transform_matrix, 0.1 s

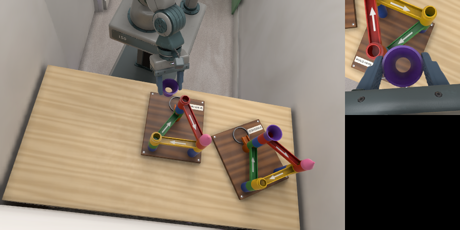R 409 194 1026, 36 28 -89, 62 -79 0, 56. Base. Camera 818 200 1769, -40 4 -92, -30 94 17
matrix: 0.697 0.618 0.365 0.409 0.550 -0.786 0.282 0.194 0.461 0.004 -0.887 1.026; gripper: 0.056
base: 0.000 0.000 0.000

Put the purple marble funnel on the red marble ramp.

matrix: 0.696 0.618 0.365 0.406 0.550 -0.786 0.282 0.211 0.461 0.004 -0.887 1.024; gripper: 0.046
